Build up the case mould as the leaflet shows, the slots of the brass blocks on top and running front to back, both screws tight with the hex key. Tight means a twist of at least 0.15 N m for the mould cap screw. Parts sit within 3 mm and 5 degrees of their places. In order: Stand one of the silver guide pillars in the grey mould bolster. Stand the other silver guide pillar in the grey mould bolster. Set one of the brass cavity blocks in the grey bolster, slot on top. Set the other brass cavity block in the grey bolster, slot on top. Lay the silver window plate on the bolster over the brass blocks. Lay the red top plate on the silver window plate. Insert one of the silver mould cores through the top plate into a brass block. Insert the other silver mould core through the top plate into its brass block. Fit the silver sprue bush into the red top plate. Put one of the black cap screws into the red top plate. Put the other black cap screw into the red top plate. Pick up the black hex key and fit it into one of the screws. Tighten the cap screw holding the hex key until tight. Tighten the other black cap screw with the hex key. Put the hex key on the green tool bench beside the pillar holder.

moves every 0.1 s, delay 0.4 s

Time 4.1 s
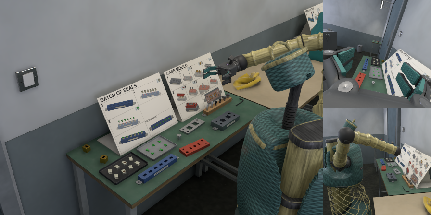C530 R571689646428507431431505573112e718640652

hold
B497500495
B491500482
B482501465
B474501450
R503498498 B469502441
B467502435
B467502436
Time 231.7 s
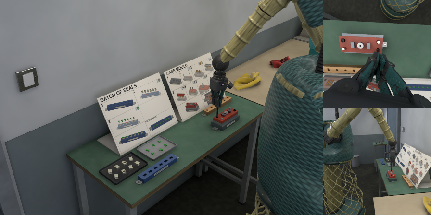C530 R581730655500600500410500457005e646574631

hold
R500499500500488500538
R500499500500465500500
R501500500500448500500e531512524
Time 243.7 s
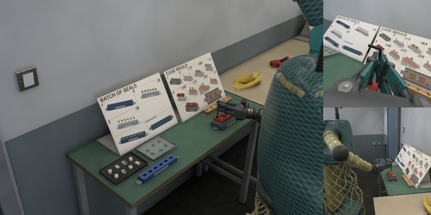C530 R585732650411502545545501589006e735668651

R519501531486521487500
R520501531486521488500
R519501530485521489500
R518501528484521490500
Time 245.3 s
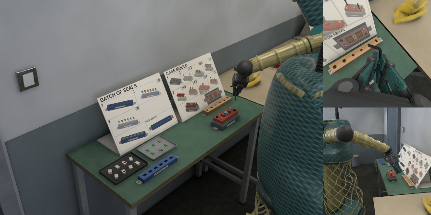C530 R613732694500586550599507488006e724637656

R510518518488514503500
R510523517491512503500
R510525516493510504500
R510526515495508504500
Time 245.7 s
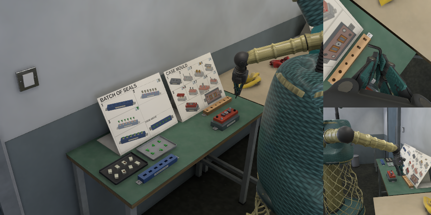C530 R618735702507596525591504459006e723639656

R509526514496507504500
R508526513496507503500
R507522512496506503500
R506517510497504502500
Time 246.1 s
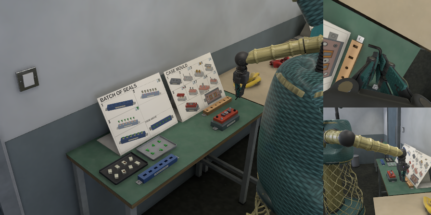C530 R623745709506599509581500442006e722646657

R504510505499503501500
hold
hold
hold
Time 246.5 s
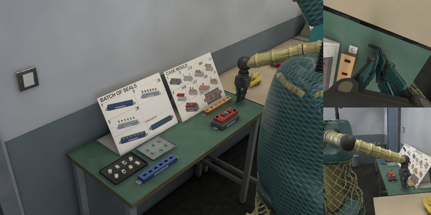C530 R626756715501600501575500434006e721653658

hold
R500502501
R501504501
R501505501e500506500
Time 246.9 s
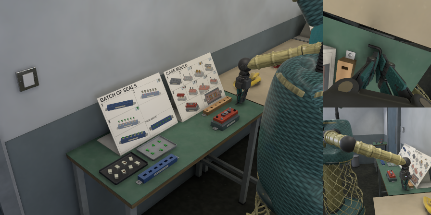C530 R627759717500600500573500432006e721654658

R500504500
R500504500
R499503500
R499499499
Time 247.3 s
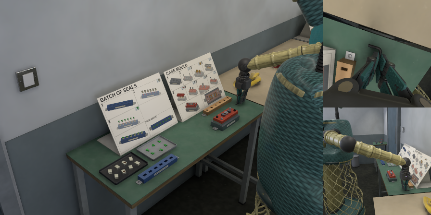C530 R628760717500600500573500432006e720655658

hold
R500499500
hold
hold
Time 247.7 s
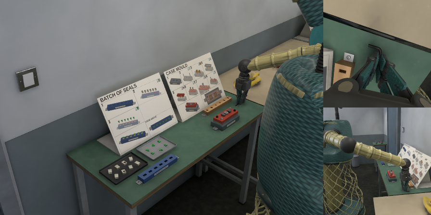C530 R628761717500600500573500432006e720656658

hold
R500500500500500500518
R500499499
hold
hold
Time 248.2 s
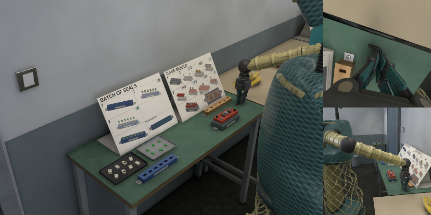C530 R628761717500600500573500432006e720656658

hold
hold
hold
R500487500
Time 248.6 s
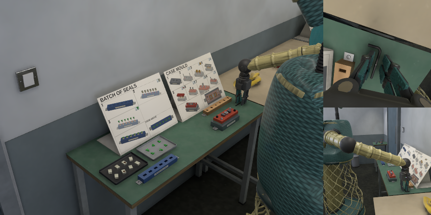C530 R628761717500600500573500432024e721656658

R500474499500500500504
R500462497502498499500
R501456494503495497507
R502454492506492495500
R503457490509488494510e513476494
R503467489512485494500e515480493
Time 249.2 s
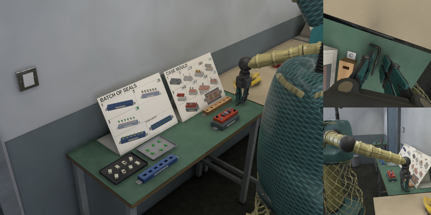C530 R628756717500600500573500432028e722653657

R504479489514482493508e512484494
R503490489516481493500e513490494
R502496489517481494509
R503498490516481494500
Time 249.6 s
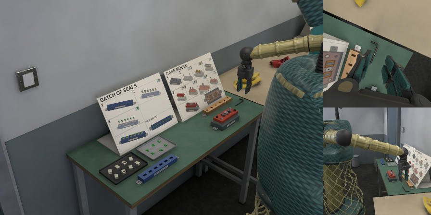C530 R629737714505599510581502441045e727642655

R504499490516481494505
R503499489515483495500
R502499489513485496503
R503499490512487497500
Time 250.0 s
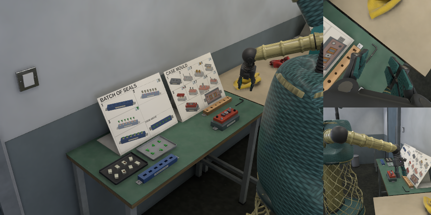C530 R630731709508593535594504467062e733638652

R503500490510489499500
R502500493506494500500
hold
R499500499
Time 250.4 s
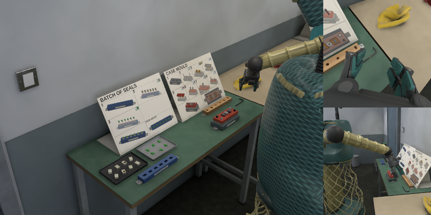C530 R632730705503582556600501493070e739637650

hold
hold
hold
hold
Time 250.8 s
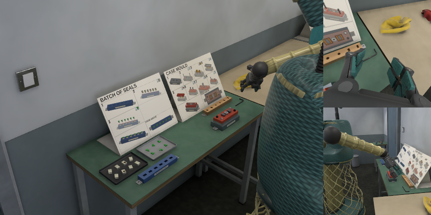C530 R633730702497576564600500504070e743638648

hold
hold
hold
hold
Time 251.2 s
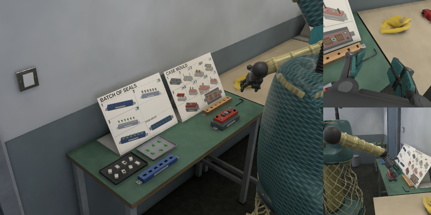C530 R633730702497577564600500503070e743638648

hold
hold
hold
hold
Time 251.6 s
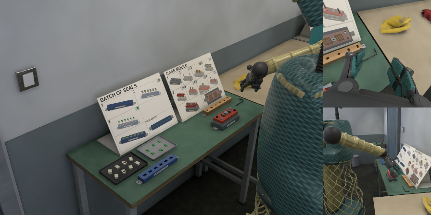C530 R633730702498577564600500503070e743638648

hold
hold
hold
hold
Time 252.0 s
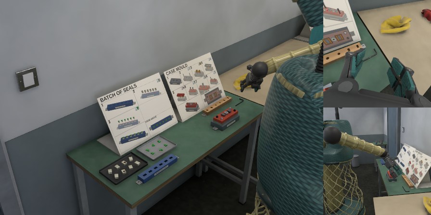C530 R633730702498577564600500503070e743638648

done
